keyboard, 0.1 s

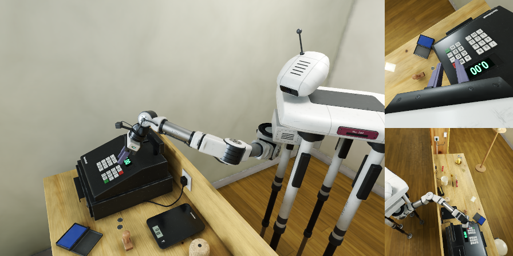R -283 660 874, -54 83 -13, -22 1 97, 29. Camera 925, 2 49 87, 100 -4 0

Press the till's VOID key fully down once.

> d3 r8 s1 z40
